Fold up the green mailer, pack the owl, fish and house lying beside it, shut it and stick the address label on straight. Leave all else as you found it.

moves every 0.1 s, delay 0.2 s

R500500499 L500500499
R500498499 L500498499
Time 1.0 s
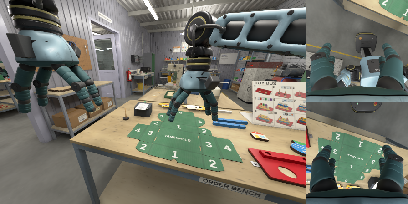C520 R529536324500600500400500497112t519434631i519566631m481566631r481434631e573503265 L449520305500600500600500503112t519566631i519434631m481434631r481566631e413503249 E498520

R500495499e499496501 L500495499e500496501
R501490499e500491501 L501490499e500490501
R501485499e500484501 L501485498e500484500
R501480499e500480501 L501480498e500479500
R500475499e499476501 L500475499e501476501
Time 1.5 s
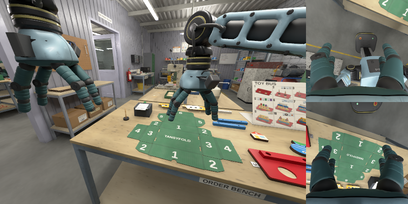C520 R529536324500600500400500497112t519434631i519566631m481566631r481434631e573503265 L449520305500600500600500503112t519566631i519434631m481434631r481566631e413502249 E498520

R500470499e498474501 L500470499e502474502
R500467499e497474501 L500467499e504473502
R500470499e498474501 L500470499e502473502
R500471498e499474501 L501471499e503473500
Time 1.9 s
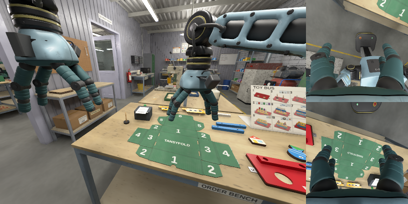C520 R529536324500600500400500497112t519434631i519566631m481566631r481434631e573503266 L449519305500600500600500503112t519566631i519434631m481434631r481566631e413502249 E498520

R500473498e500474501 L500473499e502473500
R501474499e500474501 L500474499e500474501
R501475499e500474501 L500474498e499475502
R500474499e500474501 L500474499e500474501
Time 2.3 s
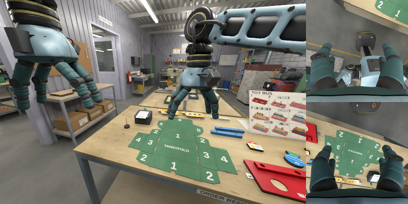C520 R529534324500600500400500497112t519434631i519566631m481566631r481434631e573503266 L449518305500600500600500503112t519566631i519434631m481434631r481566631e414502249 E498520

R500472499e499474501 L501472499e502473500
R500473499e499474501 L501473499e500474501
R501473499e499474501 L501473498e500474501
R501475498e500474500 L500475498e499475502
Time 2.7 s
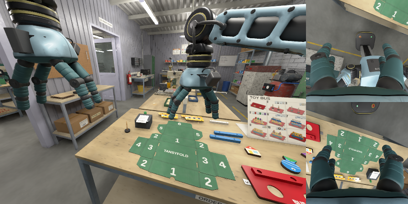C520 R529534324500600500400500497112t519434631i519566631m481566631r481434631e573502266 L449518305500600500600500503112t519566631i519434631m481434631r481566631e414501249 E498520

R500473498e500475501 L500474499e501474500
R500474498e500475501 L500474499e500475501
R500474499e499475501 L500473499e501474501
R501474499e499474501 L500474499e500474501
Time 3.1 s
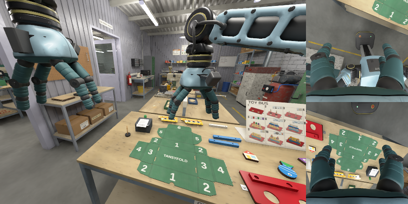C520 R529534324500600500400500497112t519434631i519566631m481566631r481434631e573503265 L449518305500600500600500503112t519566631i519434631m481434631r481566631e414502249 E498520

R500474499e499474501 L500474499e500474501
R500474499e500474501 L501474498e499475502
R500474499e500474501 L501473498e500474501
R501473499e500474501 L501473498e500474501
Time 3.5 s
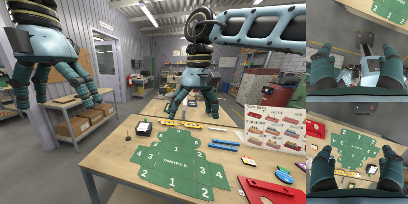C520 R529534324500600500400500497112t519434631i519566631m481566631r481434631e573503265 L449518305500600500600500503112t519566631i519434631m481434631r481566631e414502249 E498520

R501473499e499474501 L500473499e501473501
R501473498e500474501 L500474499e500474501
R500473498e499474501 L500474499e500474501
R500475498e500474501 L500475498e499475501
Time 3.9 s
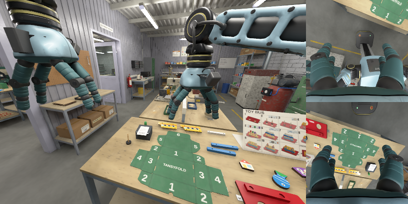C520 R529535324500600500400500497112t519434631i519566631m481566631r481434631e573502265 L449518305500600500600500503112t519566631i519434631m481434631r481566631e414501249 E498520

R500479499e501475501 L501478498e498475500
R500484499e502478501 L501483498e497479500
R500489499e501485501 L501489499e498486500
L500494499
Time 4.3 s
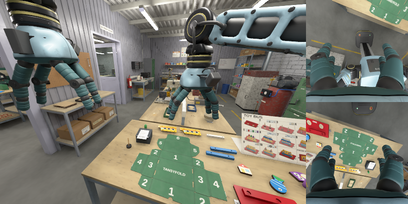C520 R529535324500600500400500497112t519434631i519566631m481566631r481434631e573502265 L449519305500600500600500503112t519566631i519434631m481434631r481566631e413501249 E498520

hold
hold
hold
E498503
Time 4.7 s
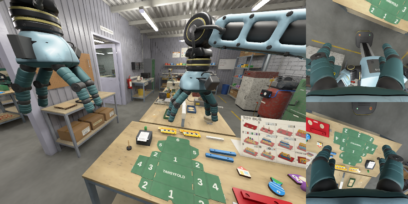C520 R529537324500600500400500497112t519434631i519566631m481566631r481434631e573503265 L449520305500600500600500503112t519566631i519434631m481434631r481566631e413503249 E498520

E484521
E461551
E436583
E421603
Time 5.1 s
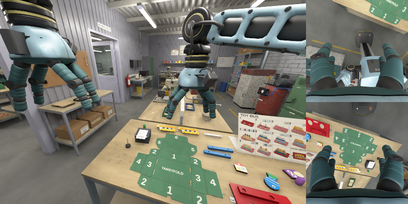C524 R524535325500600500400500492112t519434631i519566631m481566631r481434631e571502269 L445518302500600500600500509112t519566631i519434631m481434631r481566631e412501245 E495524

E422602
E439580
hold
hold
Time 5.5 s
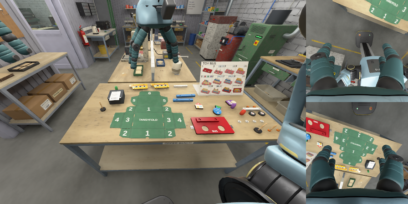C547 R493527332500600500408500461112t519434631i519566631m481566631r481434631e555494293 L425510285500600500592500539112t519566631i519434631m481434631r481566631e411493220 E477547

hold
hold
hold
hold
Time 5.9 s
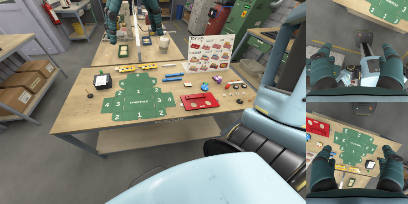C552 R487525332500600500410500456112t519434631i519566631m481566631r481434631e552492297 L422509282500600500590500544112t519566631i519434631m481434631r481566631e412491216 E474552

hold
B501501496
B506504484
B513509467
R500500501 B519514450
B523517439
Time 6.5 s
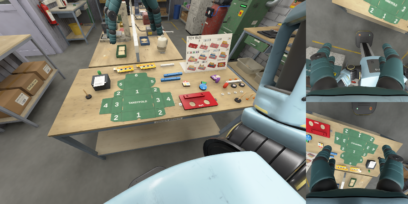C552 R487525332500600500410500456112t519434631i519566631m481566631r481434631e551492298 L422509282500600500590500544112t519566631i519434631m481434631r481566631e412492216 E474552

B525517434
B524516437
B520514446
B514510461
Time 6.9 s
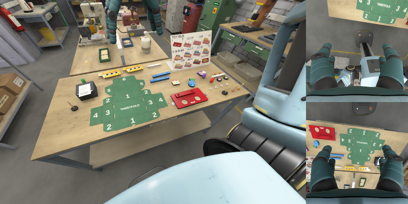C552 R487525332500600500410500456112t519434631i519566631m481566631r481434631e552492297 L422509282501600500590500544112t519566631i519434631m481434631r481566631e413491216 E474552

B507505480
hold
hold
hold
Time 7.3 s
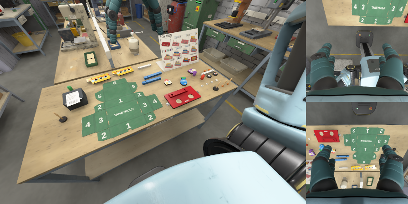C552 R487525331500600500410500456112t519434631i519566631m481566631r481434631e552492296 L423509282500600500590500544112t519566631i519434631m481434631r481566631e412491215 E474552

hold
hold
E505500
E524500
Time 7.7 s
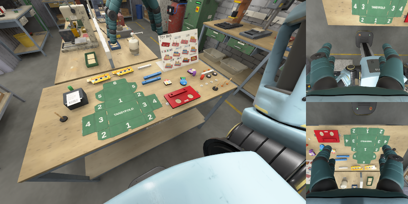C552 R487525332500600500410500456112t519434631i519566631m481566631r481434631e551492297 L422509282500600500590500544112t519566631i519434631m481434631r481566631e412492216 E474552

L502499497 E554500
E581500
E592500
E580500
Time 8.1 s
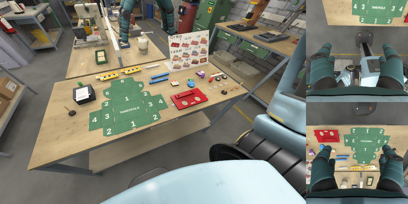C552 R504525333500600500404500472112t519434631i519566631m481566631r481434631e562492287 L432509294500600500596500528112t519566631i519434631m481434631r481566631e410492231 E484552

hold
hold
hold
hold
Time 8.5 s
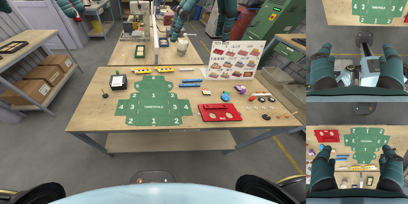C552 R530525328500600500400500498112t519434631i519566631m481566631r481434631e574492269 L450509310500600500600500502112t519566631i519434631m481434631r481566631e413491254 E499552

hold
hold
hold
R503514506502498499500t500508500i500492500m500492500r500508500e509506507 L500514508501491497500t500492500i500508500m500508500r500492500e490507507
R507529514505495499500t500512500i500488500m500488500r500512500e519514514 L500530519502482494500t500488500i500512500m500512500r500488500e479515513
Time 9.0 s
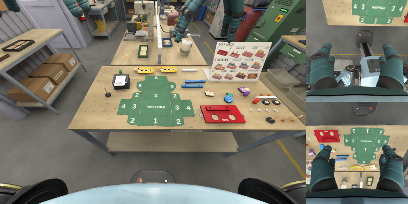C552 R531525327500600500400500500112t519434631i519566631m481566631r481434631e574492268 L451509310500600500600500501112t519566631i519434631m481434631r481566631e413491256 E500552

R511547524507492498500t500511500i500489500m500489500r500511500e528522521 L499549531503471491500t500489500i500512500m500512500r500488500e468526521
R513557530509490497500t500511499i500489499m500489499r500511499e530527522 L499559539504465489500t500489500i500511500m500511500r500489500e463535525
R514563533510489497500t500511500i500489500m500489500r500511500 L499565542504461487500t500489500i500511500m500511500r500489500e463539524
R515565533511489497500t500511500i500489500m500489500r500511500 L500567541505460486500t500489500i500511500m500511500r500489500e468537519
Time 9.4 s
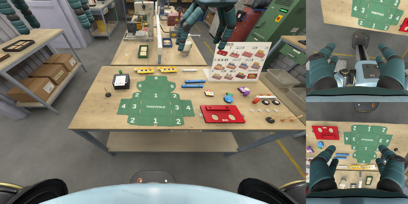C552 R534536334502600505400502493092t519446631i519555632m481555632r481445632e582499274 L451520318507600503597493524092t519554631i519446631m481446631r481555631e404499262 E500552

R515565532511489497500t500512500i500488500m500488500r500512500 L500567540505460486500t500489500i500511500m500511500r500489500e473535515
R515565532511489497500t500512500i500489500m500489500r500511500e516526517 L500567540505459487500t500489500i500511500m500511500r500489500e480530512
R516566532511489497500t500512500i500489500m500489500r500511500e516531519 L500567541505459487500t500489500i500511500m500511500r500489500e486525511
R516567534511489497500t500512500i500488500m500488500r500512500e516536521 L500568542505459487500t500495500i500510500m500510500r500489500e489524512
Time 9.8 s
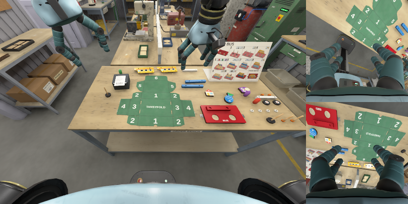C552 R539559345504598518402507481065t519461631i519542631m481542631r481458631e589506279 L451544333519597514573477564066t519540631i519458631m481458631r481542631e395511267 E500552

R517567534512488497500t500512500i500488500m500488500r500512500e514537520 L500568543506460487500t500495500i500505500m500505500r500495500e492525515
R516567534512488497500t500512500i500488500m500488500r500512500e513540519 L500568542506460487500t500499500i500501500m500501500r500499500e495529520
R516566534512489497500t500513500i500487500m500487500r500513500e510540518 L500568542506459487500t500492498i500510498m500510498r500490498e499529523
R515566533511489497500t500508500i500487500m500487500r500513500e507543518 L501568541505459487500t500499499i500502499m500502499r500498499e505529527
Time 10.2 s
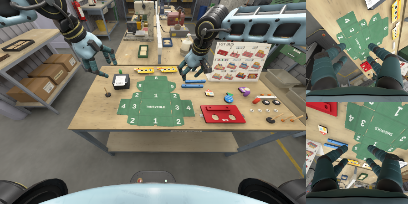C552 R543579356504596529405513470040t519474631i519530632m481530632r481470632e593516284 L451564347522594527536466587049t519533631i519467632m481467632r481532632e392517271 E500552

R516566534511489497500t500506500i500492500m500492500r500508500e504544517 L501568542505459487500t500493499i500511498m500511498r500489498e511527530
R516567533511489497500t500503500i500494500m500494500r500506500e501544516 L501568542506459487500t500502501i500498501m500498501r500502501e516529532
R516564533511489497500t500504499i500495498m500495498r500505498e499545514 L501568542506459487500i500497501m500497501r500503501e521533534
R515559530511490497500t500510496i500486494m500486494r500514494e496542512 L502568542506460487500e526538535
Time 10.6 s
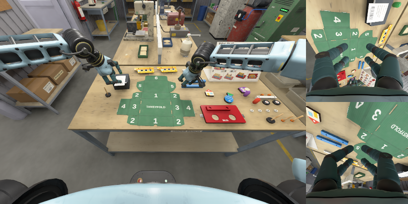C552 R549605370503591542412522459013t519486631i519516632m481516632r481484632e596534292 L451591364518588544479460589036t519527630i519474630m481474630r481526630e394529282 E500552

R512547523509492497500t500501500i500498500m500498500r500502500 L502566541506461487500
R509533516507494498500t500498501 L502561538505463488500i500499500
R505518508 L501549530505470490500
L501535521504478493500
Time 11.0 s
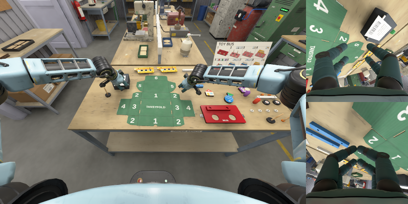C552 R554625380500585552417530452001t519491630i519508629m481508629r481492629e594546295 L451615379507583555435462566043t519530631i519470631m481470631r481530631e404542294 E500552

Rt500499500 L500519511503488497500
hold
L499500501501498500500
hold
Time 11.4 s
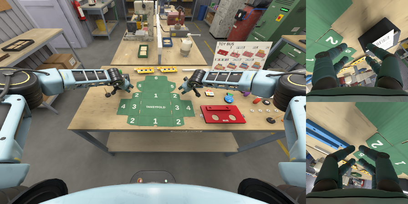C552 R554628382499584554419531451007t519488631i519511631m481511631r481489631e594547295 L451627386500581559418466546044t519530631i519470631m481470631r481530631e410549298 E500552

hold
hold
hold
L500499498
R500498498
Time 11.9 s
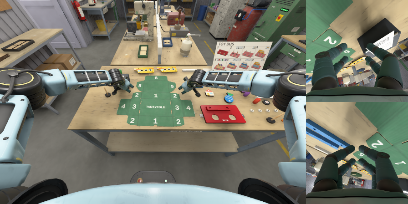C552 R555628382500584554419531451007t519488631i519512631m481512631r481488631e594547295 L451626387499581559418466545044t519530631i519470631m481470631r481530631e410549298 E500552

hold
L500499498
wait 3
R500508498 L503505497500502501500t500488500i500512500m500512500r500488500
R500516498 L506512495500505503500
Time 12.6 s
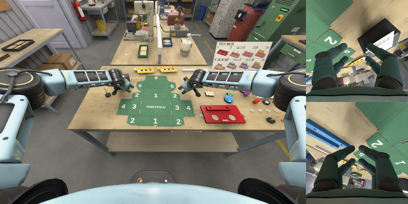C552 R555628382500584554419531451007t519488631i519512631m481512631r481488631e594547295 L451626386499581559418466545044t519530631i519470631m481470631r481530631e410549298 E500552

R500525497 L509520493499507505500t500487500i500513500m500513500r500487500
R500529497499500500500 L510525492499508506500t500497499i500505499m500505499r500495499
R500527497e495522503 L510526492499508506500t500488495i500519493m500519493r500481493e514511505
R500523497 L509525493500508505500t500496499i500506498m500506498r500494498
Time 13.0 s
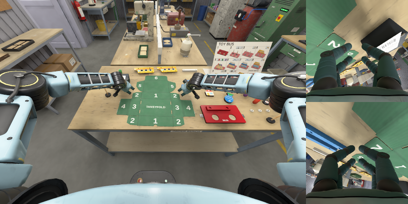C552 R555635382500584554419531451007t519488631i519512631m481512631r481488631e592551296 L454632385499581558423463551018t519516631i519483631m481482631r481517631e412551299 E500552

R500516497 L507521495500505503500t500487495i500518492m500519492r500482492
R500510498 L504517496500503502500t500502503i500496503m500497503r500504503
R500505499 L501512497t500496499i500507498m500507498r500492498e504513501
L500508498t500506503i500492504m500494503r500507503e500514499
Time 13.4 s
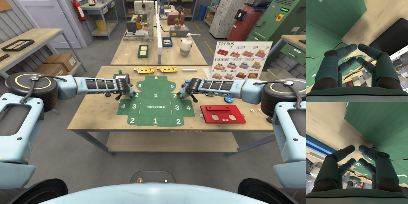C552 R555642381500585553418531451007t519488631i519511631m481512631r481488631e592556297 L457640383500582558428459557000t519508628i519494627m481494628r481507628e416555300 E500552

Lt500503501i500495502r500505502
Ri500502501 Li500494503
Ri500503501
L500500500i500497502
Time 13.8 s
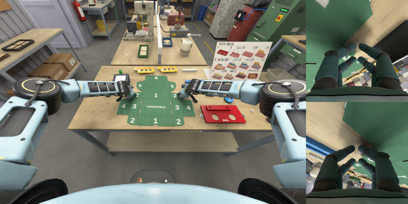C552 R555642382500585553418531451006t519488631i519510630m481512631r481488631e592556297 L457642383500581558429459557005t519512631i519491630m481489631r481512630e415558300 E500552

Ri500504501 Li500496502
Li500495502
R500501498
R498500497i500504502 L501500498i500494502
R495500495499500500500 L503500496499500500500
R493499493498500500500i500505502 L505500494498500500500i500493502
R491499490497500500500i500506502 L507500491497500500500
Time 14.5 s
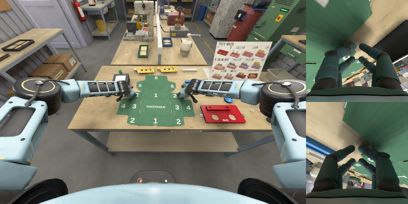C552 R554642381500585553418531451006t519488631i519510630m481512631r481488631e591556297 L457642383500582558429459557005t519512631i519491630m481488631r481512631e415558300 E500552

R491500485495500500500 L505500485495500500500i500492502
R492500480493500500500i500506502 L502500479493500500500i500492503
R494501472494500500500 L498501470491500500500
R494501464496500500500i500506502 L496501463490500499500
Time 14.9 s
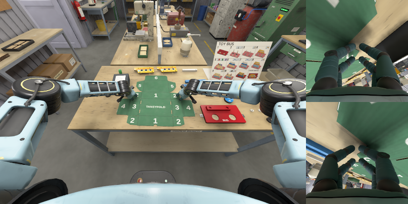C552 R552642378500586551418529450007t519488631i519511631m481512631r481488631e591556297 L459642381499583555429461558007t519512631i519490630m481488631r481512631e415557300 E500552

R494501459e515493491 L494502457e480490491
R494500457 L494502455496500500500i500492502
R494501458i500506502 L494501454
R494501459 L494501455
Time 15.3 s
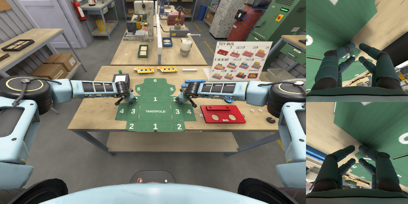C552 R550642368500589546418527449007t519488631i519512631m481512631r481488631e595554295 L458642369500588547429467562008t519512631i519488631m481488631r481512631e410554298 E500552

R494501464 L495501461
R495501471 L496502469
R497501482 L497502480
hold
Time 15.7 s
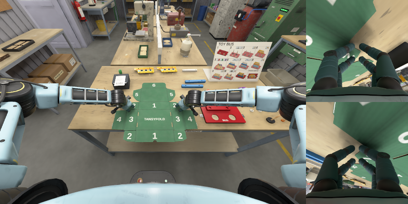C552 R548643353500589546418527449007t519488631i519512631m481512631r481488631e602553290 L456643354499589546429467562009t519512631i519488631m481488631r481512631e401553293 E500552

Li500493503
hold
Ri500507503
hold
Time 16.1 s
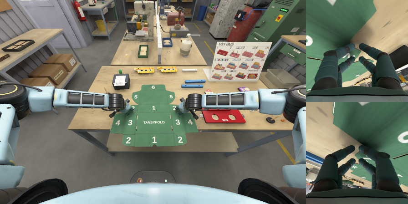C552 R547643350500589546418526448007t519488631i519512631m481512631r481488631e602553290 L455643350499589546429468562008t519512631i519488631m481488631r481512631e399553292 E500552

hold
R503497504 L494495504t500513500i500478501m500487500r500513500
R505492508500499500500e500500500 L489487508t500518500i500469500m500482500r500518500e496490497
R501485503500497499500i500507502e503494499 L482478508499499498500t500515500i500468499m500484500
R491479492500493497500i500502500 L479471506499499496500i500476497r500509500
R476479475500486493500i500496498 L478470505496497490500i500499499
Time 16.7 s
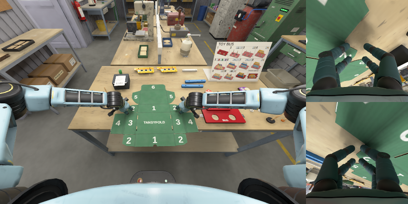C552 R548640352500589545419526447013t519488631i519517633m481512631r481488631e603553289 L452639352500589545429468563047t519528631i519465632m481474631r481526631e398550290 E500552

R462484462500480490500i500495498 L481473507493495483500i500510500
R451491453499475488500e478490517 L488481513490492475500i500513501
R447497450499472486500i500497499e467493523 L495489517488490468500i500509500
R445499448498471486500e458493526 L500495520487489465500i500505500
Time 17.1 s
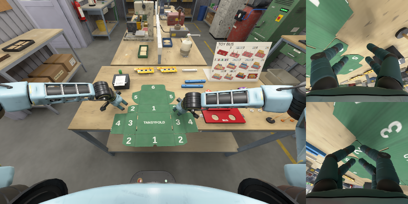C552 R537635341499589545435534432010t519488631i519514632m481512631r481488631e600549292 L446630355513591539421486560049t519530631i519465631m481470631r481530631e390547284 E500552

R444500446498471486500e453497526 L502497520486489463500
R444500445499471486500e445496526 L502497520487489462500
R446501446499471486500 L502497519487489462500
R452505452499474488500 L502498518487488462500
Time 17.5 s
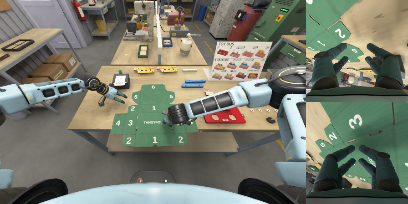C552 R518634322499590544469541414008t519488631i519512631m481512631r481488631e585547300 L447628362547584528418531548044t519530631i519469631m481470631r481530631e389554282 E500552

R462512461499479490500 L503499517486489462500
R476520475499486494500 L504499517486489463500
R487525486499492497500 L505499516488490466500
R496524494 L505499512490492473500
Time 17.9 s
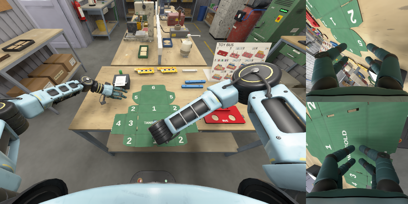C552 R505638309500590543497543410008t519488631i519512631m481512631r481488631e570549305 L448628368574563524432567531044t519530631i519470631m481470631r481530631e392564283 E500552

R500519497e493512500 L504500508493494480500
R501513498e495507500 L503499503
R501509499 L502499500499498495500
Rm500502500 L502499499
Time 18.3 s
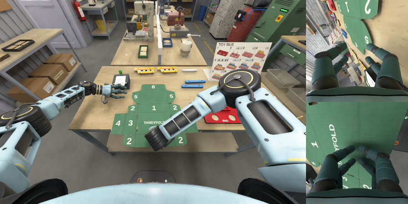C552 R502645307500591542502542409007t519488631i519511631m481511631r481488631e563555306 L449627372588540526456588516044t519530631i519470631m481470631r481530631e400575287 E500552

Ri500502501
Rm500503501
Ri500503501
hold
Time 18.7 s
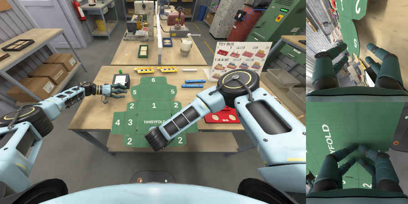C552 R502646307499591542502542409006t519488631i519510631m481511631r481488631e563555306 L449627373589538526457589516044t519530631i519470631m481470631r481530631e401576287 E500552

Ri500503501
Ri500503501
Ri500503501
L502499498
Ri500504501m500502501
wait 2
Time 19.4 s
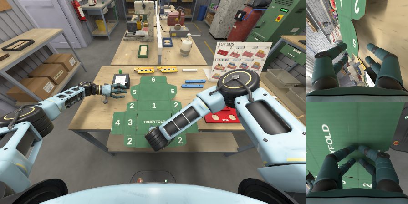C552 R502646307499591542502542409007t519488631i519511631m481512631r481488631e563555306 L449627373588538526457589516044t519530631i519470631m481470631r481530631e401576287 E500552

Rm500502501 L513505499499500500500t500495500i500505500m500505500r500495500
L525511499498500500500
L537513499497500500500i500505500m500505500r500495500
Ri500502501 L540511499t500496500i500505500m500505500r500495500
